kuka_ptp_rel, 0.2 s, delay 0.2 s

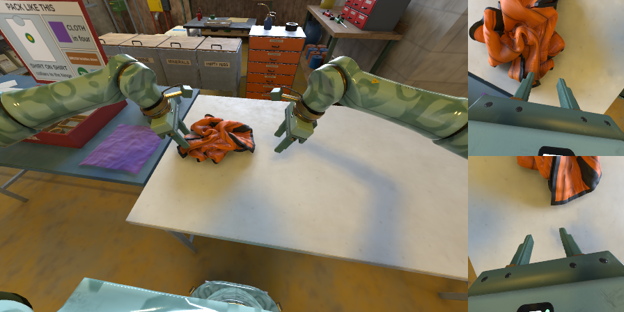R joints 99 33 -85 97 -117 89 -54, 553 -80 121, 11 30 -95, 99 0 12, 53. L joints 95 56 -80 109 -120 92 -49, 528 218 118, 18 -26 -95, -96 -27 -11, 46. Torso joints 237. Base. Head 8 50. Camera 187 11 466, 64 9 -77, 14 -99 0

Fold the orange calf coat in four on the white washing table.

R: PTP_REL {A1 -0.56, A2 -5.65, A3 -0.47, A4 -8.79, A5 1.58, A6 0.17, A7 -3.17}
R: GRIP(46.6)
L: PTP_REL {A1 -1.56, A2 0.38, A3 0.03, A4 -2.35, A5 -0.13, A6 -0.65, A7 2.76}
L: GRIP(40.2)
